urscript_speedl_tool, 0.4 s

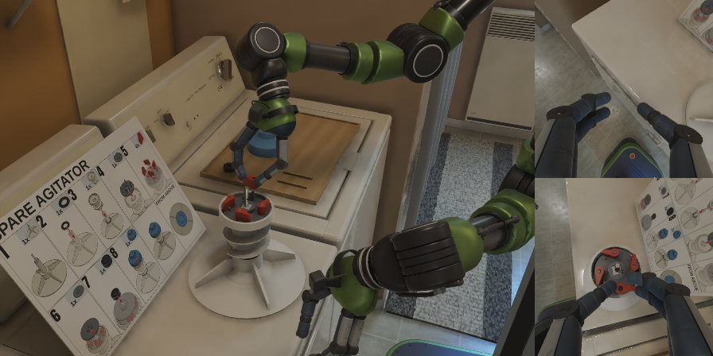R -22 548 827, -33 87 -38, -88 -14 45, 18, tips 0 -18 145, 12 13 145, -12 22 147. L 76 639 516, -46 87 -20, -39 0 92, 36, tips 0 27 146, 12 -26 147, -12 -26 147. Base. Camera 776, 1 56 83, 100 -1 0

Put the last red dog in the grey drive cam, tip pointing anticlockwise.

speedl(in_tool([-0.007, -0.002, 0.019, -0.12, -0.03, 0.10]), a=5) # right
rq_move(248) # right
set_thumb([0.000, 0.000, 0.000]) # right
set_index([0.000, 0.000, 0.000]) # right
set_middle([0.000, 0.000, 0.000]) # right
speedl(in_tool([0.000, 0.000, 0.000, 0.00, 0.00, 0.00]), a=5) # left
rq_move(182) # left
set_thumb([0.000, 0.000, 0.000]) # left
set_index([0.000, 0.000, 0.000]) # left
set_middle([0.000, 0.000, 0.000]) # left
set_base([0.000, 0.000, 0.000])
